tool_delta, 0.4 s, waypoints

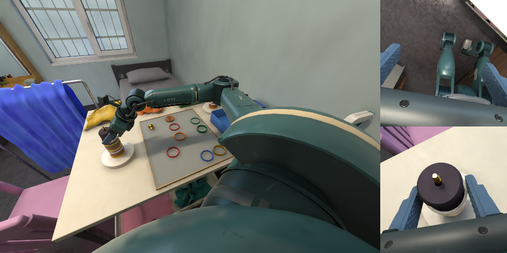R -325 359 359, -70 71 -12, -17 -1 99, 57. L -391 147 -48, 0 100 0, 65 0 76, 110. Base. Head -50 41. Camera 490, 0 65 76, 100 0 0

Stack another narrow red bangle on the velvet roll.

R499500499500499500515 B500500500 E500500
